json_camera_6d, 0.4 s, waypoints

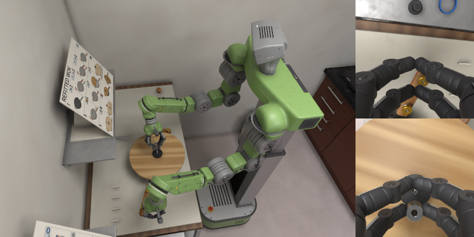R -114 147 1341, 13 86 49, -91 30 -28, 0, tips 18 -7 143, 18 5 142, -18 14 146, -18 -15 146. L -110 415 1104, -17 65 74, -95 9 -29, 0, tips 18 6 146, 18 -7 146, -18 -6 146, -18 7 146. Base. Camera 1327, 2 -63 -78
{"right": {"position": [-0.114, 0.147, 1.341], "rotation": [0.388, 0.411, -0.825, -0.912, 0.301, -0.279], "gripper": 0.000, "thumb": [0.018, -0.007, 0.143], "index": [0.018, 0.005, 0.142], "middle": [-0.018, 0.014, 0.146], "ring": [-0.018, -0.015, 0.146]}, "left": {"position": [-0.110, 0.415, 1.104], "rotation": [0.255, 0.757, -0.601, -0.953, 0.090, -0.291], "gripper": 0.000, "thumb": [0.018, 0.006, 0.146], "index": [0.018, -0.007, 0.146], "middle": [-0.018, -0.006, 0.146], "ring": [-0.018, 0.007, 0.146]}, "base": [0.000, 0.000, 0.000]}

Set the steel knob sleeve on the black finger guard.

{"right": {"position": [-0.113, 0.148, 1.340], "rotation": [0.388, 0.411, -0.825, -0.912, 0.301, -0.279], "gripper": 0.006, "thumb": [0.018, -0.011, 0.145], "index": [0.018, 0.010, 0.144], "middle": [-0.018, 0.009, 0.144], "ring": [-0.018, -0.009, 0.144]}, "left": {"position": [-0.110, 0.416, 1.104], "rotation": [0.255, 0.758, -0.600, -0.953, 0.090, -0.291], "gripper": 0.000, "thumb": [0.018, 0.003, 0.145], "index": [0.018, -0.003, 0.144], "middle": [-0.018, -0.003, 0.144], "ring": [-0.018, 0.004, 0.144]}, "base": [0.000, 0.000, 0.000]}
